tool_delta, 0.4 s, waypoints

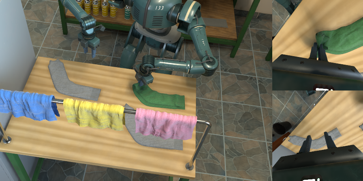R -162 1236 1196, 0 100 0, 80 0 -59, 44. L 120 1351 1097, -10 98 16, 52 18 -83, 6. Base. Camera 2210, 6 79 61, 100 -7 0

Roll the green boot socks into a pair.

R500499500501500501500 L500517492528500500499 B500500500
